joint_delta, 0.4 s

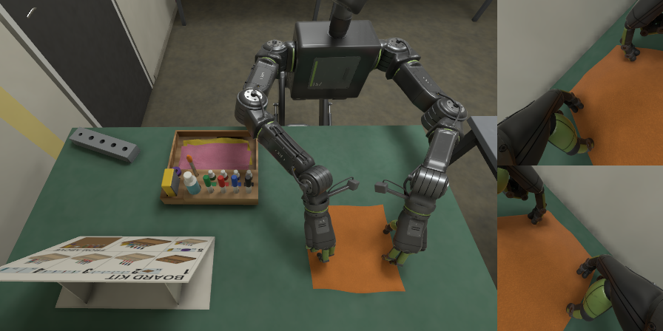R joints 100 19 -101 57 84 -56 30, 690 -109 21, 0 0 -100, 98 21 0, 60, tips 15 9 124, 23 85 126, 6 84 125, -10 40 66, -22 39 59. L joints 91 15 -80 52 -111 64 -153, 699 91 21, 0 -1 -100, -98 20 0, 61, tips 15 -9 125, 24 -84 126, 6 -85 125, -10 -40 66, -21 -39 59. Torso joints 215. Base. Camera 872 -295 760, -51 -2 -86, -1 100 -2

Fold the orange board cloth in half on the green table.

R492500499499496505501499t500500500i500500500r500500500l500500500 L493502497504496492505499t500500500i500500500r500500500l500500500 B500500500
